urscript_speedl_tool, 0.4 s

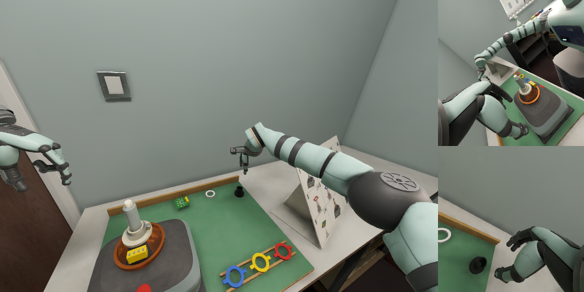R 110 336 524, -2 100 0, 1 0 100, 44, tips 13 11 105, 20 68 105, 6 68 105. L -323 178 220, 6 98 -17, -96 1 -29, 33, tips 13 -8 104, 12 -71 105, 5 -37 62. Base. Head -2 7. Camera 1264, 0 41 91, 100 -1 0

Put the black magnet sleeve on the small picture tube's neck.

speedl(in_tool([0.017, 0.031, 0.178, 0.01, -0.07, -0.08]), a=5) # right
rq_move(116) # right
set_thumb([0.000, 0.000, 0.000]) # right
set_index([0.000, 0.000, 0.000]) # right
set_middle([0.000, 0.000, 0.000]) # right
speedl(in_tool([-0.001, 0.003, 0.000, 0.00, -0.01, -0.01]), a=5) # left
rq_move(148) # left
set_thumb([0.000, 0.000, 0.000]) # left
set_index([0.000, 0.000, 0.000]) # left
set_middle([0.000, 0.000, 0.000]) # left
set_base([0.000, 0.000, 0.000])
set_head([0.00, 0.00])
